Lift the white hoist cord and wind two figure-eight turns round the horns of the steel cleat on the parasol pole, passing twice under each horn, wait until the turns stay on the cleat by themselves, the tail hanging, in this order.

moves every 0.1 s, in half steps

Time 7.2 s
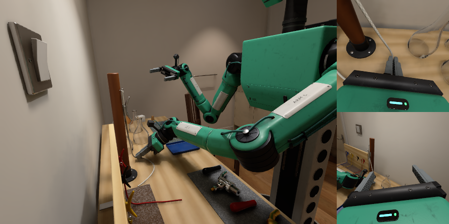C516 R484512496431507428431464563110e573586537 L461599430419558490488500599003e556553355

L531464591501500502500
L552448584499500504500
L558440577499500504500
L560430570499500504500
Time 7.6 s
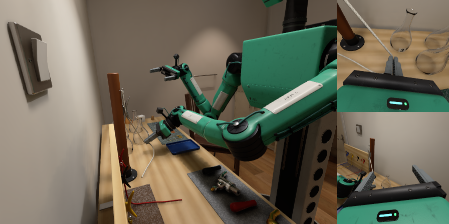C516 R485512496431506428431464563110e573586537 L471588446418556490488500599003e553552366

L561422562500502506500
L564414550500502506500e486476522
L564410539500500506500
L558404529500500506500
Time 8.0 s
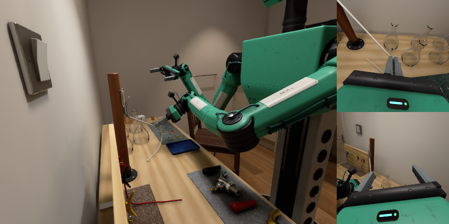C516 R485512497431506428431464563110e573586537 L483570456415552490488500599003e551548370

L554400522498500507500
L549394513498500507500
L544390504498500507500
L542390492500500506500
